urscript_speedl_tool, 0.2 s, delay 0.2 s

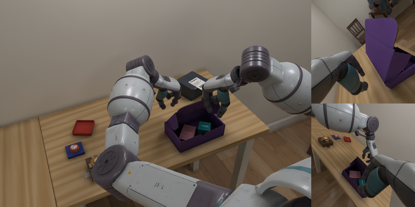R 192 703 801, 4 100 -5, -69 6 72, 9, tips 22 37 153, 23 79 155, 9 54 93. L 30 812 973, -5 99 12, -91 1 -42, 10, tips 21 -36 153, 23 -79 154, 9 -55 93. Base. Camera 1716, -2 64 77, 100 3 0

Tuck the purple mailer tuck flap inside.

speedl(in_tool([0.002, 0.002, 0.000, 0.01, 0.02, 0.01]), a=5) # right
rq_move(235) # right
set_thumb([0.000, 0.000, 0.000]) # right
set_index([0.000, 0.000, 0.000]) # right
set_middle([0.000, 0.000, 0.000]) # right
speedl(in_tool([0.007, -0.081, 0.014, -0.03, 0.16, 0.03]), a=5) # left
rq_move(233) # left
set_thumb([0.000, 0.000, 0.000]) # left
set_index([0.000, 0.000, 0.000]) # left
set_middle([0.000, 0.000, 0.000]) # left
set_base([0.000, 0.000, 0.00])
